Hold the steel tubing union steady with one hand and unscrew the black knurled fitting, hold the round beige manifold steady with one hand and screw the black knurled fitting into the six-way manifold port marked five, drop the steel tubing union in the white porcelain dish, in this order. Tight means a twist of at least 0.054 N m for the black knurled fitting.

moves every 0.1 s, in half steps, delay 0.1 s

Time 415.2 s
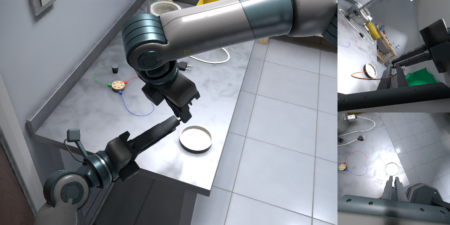C546 R517642385532591528566500425010e579565372 L511643380575500566525407472017e445678260

hold
hold
L502498499500500500483
hold
hold
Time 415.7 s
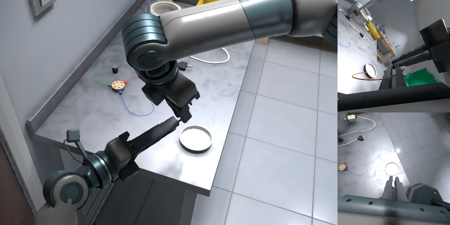C546 R517642385532591528566500425010e579565372 L511643380575500566524407472007e445678260

hold
L502498499482500483500
L502498499449500454500
L502498499417500430500e487490501
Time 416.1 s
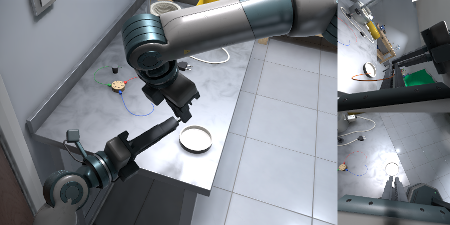C546 R517642385532590528566500425010e579565372 L511643380575500566519404478007e445678260

L501498497400500416500
L501498497396500411500
L504498498395500409500
L504498498396500411500e481484501
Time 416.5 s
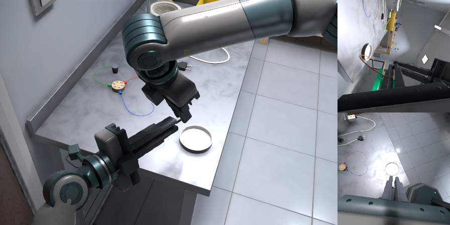C546 R517642385532591528566500425010e579565372 L511643380575500566470411534007e442677259

L502498499396500411500
L502498499394500410500
L502498499394500410500
L502498499394500410500
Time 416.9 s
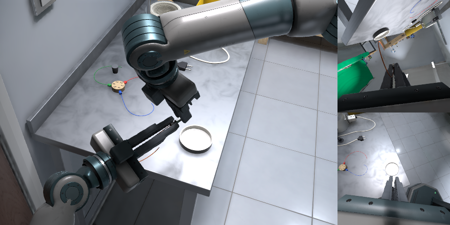C546 R517642385532591528566500425010e579566372 L511643380575500566435484574007e438673259

L504498498395500409500e479478502
L504498498395500409500
L502498499396500411500
L502498499396502411500
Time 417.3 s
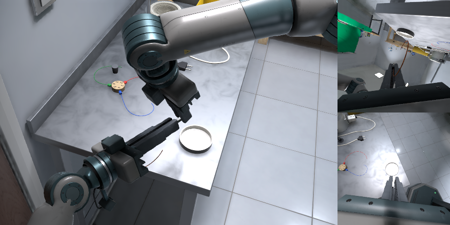C546 R517642385532591528566500425010e579565372 L511643380575499566445554563007e435670259

L502498499394502410500
L504498498394500410500e470464506
L504498498394500410500
L504498498395500409500e468458507
